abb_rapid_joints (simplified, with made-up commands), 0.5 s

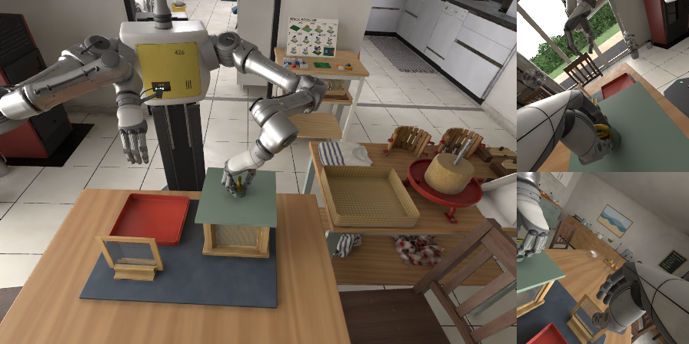R joints 69 54 -46 136 -139 105 -100, 536 -120 327, 32 -1 -95, 95 -2 32, 24, tips 15 30 135, 25 71 135, 6 71 135, -11 71 131. L joints 65 52 -49 97 106 -76 -43, 635 142 241, 0 1 -100, 13 99 1, 15, tips 16 -33 133, 25 -63 136, 7 -65 135, -11 -58 131. Torso joints 717. Base. Camera 1247 -18 859, -71 25 -66, 29 95 6
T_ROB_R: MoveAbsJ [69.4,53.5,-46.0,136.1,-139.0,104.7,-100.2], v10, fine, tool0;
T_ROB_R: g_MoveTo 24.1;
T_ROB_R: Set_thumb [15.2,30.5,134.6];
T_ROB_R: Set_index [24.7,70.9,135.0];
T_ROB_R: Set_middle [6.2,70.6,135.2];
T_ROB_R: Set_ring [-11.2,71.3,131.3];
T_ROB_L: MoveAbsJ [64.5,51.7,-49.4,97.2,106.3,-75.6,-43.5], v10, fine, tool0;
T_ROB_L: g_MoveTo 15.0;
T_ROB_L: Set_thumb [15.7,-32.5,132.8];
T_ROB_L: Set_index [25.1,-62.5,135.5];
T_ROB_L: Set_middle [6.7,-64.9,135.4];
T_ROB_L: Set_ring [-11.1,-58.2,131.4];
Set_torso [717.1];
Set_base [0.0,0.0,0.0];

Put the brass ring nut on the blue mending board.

T_ROB_R: MoveAbsJ [69.4,53.5,-46.1,136.1,-139.2,104.7,-100.2], v10, fine, tool0;
T_ROB_R: Set_thumb [15.3,30.5,134.7];
T_ROB_R: Set_index [24.6,71.0,135.4];
T_ROB_R: Set_middle [6.2,70.5,135.2];
T_ROB_R: Set_ring [-11.2,70.8,131.4];
T_ROB_L: MoveAbsJ [59.0,58.2,-56.1,120.0,59.9,-64.7,37.3], v200, fine, tool0;
T_ROB_L: g_MoveTo 0.5;
T_ROB_L: Set_thumb [15.7,-46.8,128.7];
T_ROB_L: Set_index [22.8,-50.1,130.1];
T_ROB_L: Set_middle [5.7,-57.1,132.4];
T_ROB_L: Set_ring [-11.1,-58.7,131.5];
